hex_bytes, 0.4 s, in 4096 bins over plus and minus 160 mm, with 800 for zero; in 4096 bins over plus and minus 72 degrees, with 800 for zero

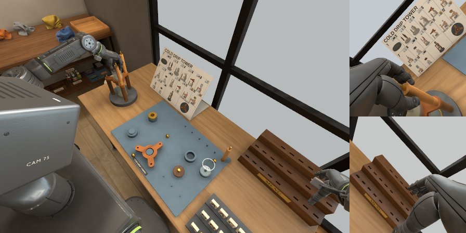R 426 484 129, 0 100 0, 66 0 75, 81, tips 13 -10 103, 18 89 104, 3 90 105, -11 90 102, -24 88 86. L -300 542 754, -1 100 0, -78 0 -63, 22, tips 13 -22 105, 21 -56 106, 5 -56 106, -9 -36 47, -18 -35 43. Base. Camera 820, 2 78 62, 100 -3 0

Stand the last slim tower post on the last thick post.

80080080080080080000080080080080080080080080080080080080080080080090F7A65B880180281D9918008008008008008008007E780080180582D80A80B83E800800800
